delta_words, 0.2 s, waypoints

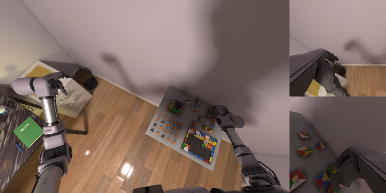R 559 888 208, 0 100 0, 14 0 99, 23, tips 15 28 124, 22 66 126, 5 66 125, -11 40 66, -27 38 60. L -481 608 313, 0 100 0, 14 0 -99, 96, tips 15 12 123, 26 -105 124, 5 -106 125, -16 -106 122, -40 -102 103. Base. Camera 946, 0 93 36, 100 0 0

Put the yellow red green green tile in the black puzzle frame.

R right 6 down 12 away 18 ccw 8 open 1t500500500i500500500m500500500r500500500l500500500 L right 0
